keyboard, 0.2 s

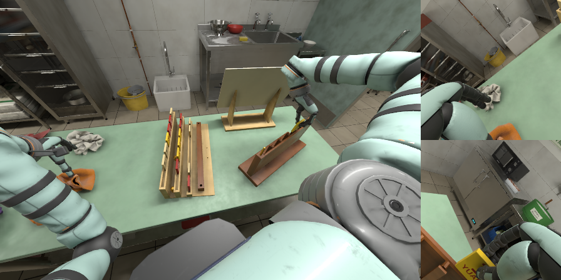R 375 372 412, 4 100 -5, 60 -7 -80, 3, tips 12 31 104, 20 47 105, 6 46 106. L -391 367 216, 0 100 0, 48 0 -88, 81, tips 13 10 103, 18 -89 104, 3 -90 105. Base. Head -29 46. Camera 605, 3 77 64, 100 -4 0

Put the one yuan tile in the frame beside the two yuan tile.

R> d1 f5 w4 k2 q2 l1 x3
